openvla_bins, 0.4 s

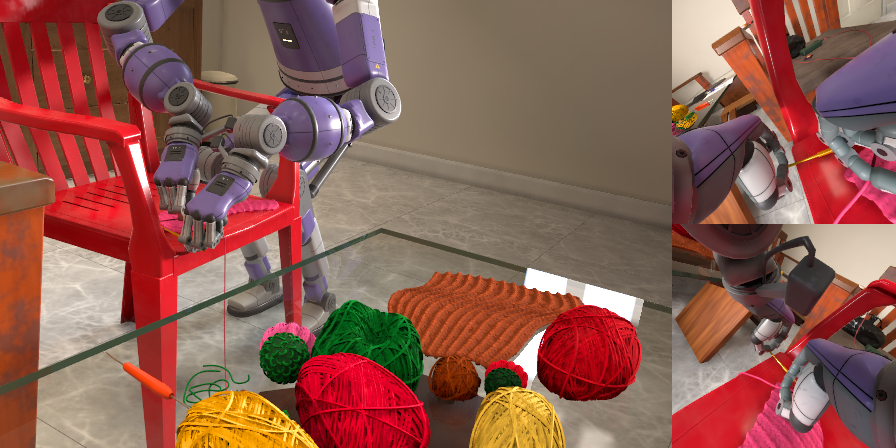R -263 -2 1244, 4 97 23, -14 24 -96, 0, tips 17 40 106, 19 51 107, 7 45 63, -10 43 56. L -223 49 1165, -17 93 32, 46 -21 86, 0, tips 17 -39 106, 20 -50 108, 6 -44 66, -10 -42 58. Camera 836, 8 -95 -31

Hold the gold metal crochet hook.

128 134 114 125 120 119 0 128 128 128 128 128 128 128 128 128 128 128 128 128 129 128 128 128 128 0 128 128 128 128 128 128 128 128 128 128 128 128
